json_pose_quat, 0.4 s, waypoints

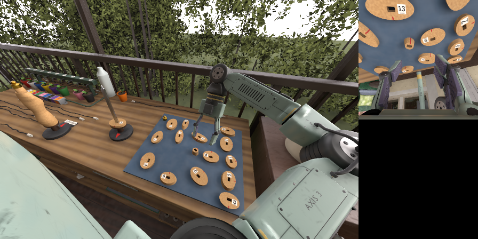R 570 139 117, -51 -5 -86, -6 -99 9, 69. Base. Camera 226 45 506, 64 40 -66, 53 -85 0
{"arm": {"position": [0.570, 0.139, 0.117], "rotation": [0.035, 0.964, -0.041, -0.262], "gripper": 0.069}, "base": [0.000, 0.000, 0.000]}

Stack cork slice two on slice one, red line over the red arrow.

{"arm": {"position": [0.669, 0.058, 0.089], "rotation": [0.070, 0.960, 0.102, -0.251]}}
